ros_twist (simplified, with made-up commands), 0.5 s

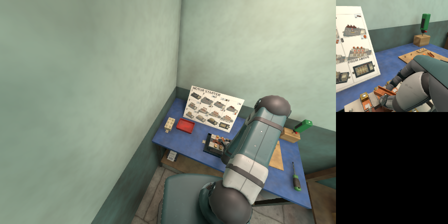R 453 -184 119, 62 21 -76, 34 -94 2, 5, tips 16 32 124, 16 59 126, 6 44 67. Base. Camera 16 180 956, 62 6 -78, 9 -100 0

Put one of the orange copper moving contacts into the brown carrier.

twist: {linear: {x: 0.003, y: 0.002, z: -0.019}, angular: {x: -0.04, y: -0.05, z: 0.02}}
gripper: {position: 0.000}
thumb: {thumb_x: 0.000, thumb_y: 0.000, thumb_z: 0.000}
index: {index_x: 0.000, index_y: 0.000, index_z: 0.000}
middle: {middle_x: 0.000, middle_y: 0.000, middle_z: 0.000}
cmd_vel: {linear: {x: 0.000, y: 0.000}, angular: {z: 0.000}}
